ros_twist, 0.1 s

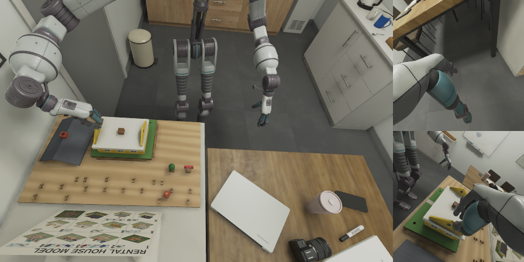R 436 -567 930, 1 8 -100, 19 98 8, 15, tips 22 41 153, 34 76 155, 10 76 154. L 304 390 621, -14 -9 -99, -99 -3 15, 119, tips 22 14 152, 30 -130 154, 6 -130 154. Base. Camera 964 -267 1661, -49 17 -85, 20 98 8

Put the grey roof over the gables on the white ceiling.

right_twist: {linear: {x: 0.000, y: 0.000, z: 0.000}, angular: {x: 0.00, y: 0.00, z: 0.00}}
right_gripper: {position: 0.015}
right_thumb: {thumb_x: 0.000, thumb_y: 0.000, thumb_z: 0.000}
right_index: {index_x: 0.000, index_y: 0.000, index_z: 0.000}
right_middle: {middle_x: 0.000, middle_y: 0.000, middle_z: 0.000}
left_twist: {linear: {x: 0.000, y: 0.000, z: 0.000}, angular: {x: 0.00, y: 0.00, z: 0.00}}
left_gripper: {position: 0.119}
left_thumb: {thumb_x: 0.000, thumb_y: 0.000, thumb_z: 0.000}
left_index: {index_x: 0.000, index_y: 0.000, index_z: 0.000}
left_middle: {middle_x: 0.000, middle_y: 0.000, middle_z: 0.000}
cmd_vel: {linear: {x: 0.000, y: 0.000}, angular: {z: 0.00}}
